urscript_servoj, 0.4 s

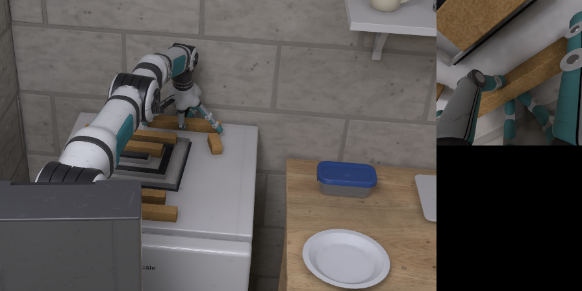R joints 18 81 27 3 56 -9, 846 -243 881, 27 -5 -96, 95 -17 28, 30, tips 0 -23 146, 110 -36 131, 12 19 146, -13 19 146, -110 -36 132. Torso joints 731. Base. Camera -1000 -148 2016, 83 -9 -55, -8 -100 5
servoj([0.3127, 1.4182, 0.4691, 0.0493, 0.9733, -0.1579])
rq_move(207)
set_thumb([0.000, -0.023, 0.146])
set_index([0.110, -0.036, 0.131])
set_middle([0.012, 0.019, 0.146])
set_ring([-0.013, 0.019, 0.146])
set_little([-0.110, -0.036, 0.132])
set_torso([0.731])
set_base([0.000, 0.000, 0.0000])

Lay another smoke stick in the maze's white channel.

servoj([0.3139, 1.3715, 0.5139, 0.0504, 0.9732, -0.1595])
rq_move(233)
set_thumb([0.000, -0.007, 0.137])
set_index([0.101, -0.033, 0.139])
set_middle([0.008, 0.008, 0.140])
set_ring([-0.008, 0.007, 0.140])
set_little([-0.100, -0.033, 0.140])
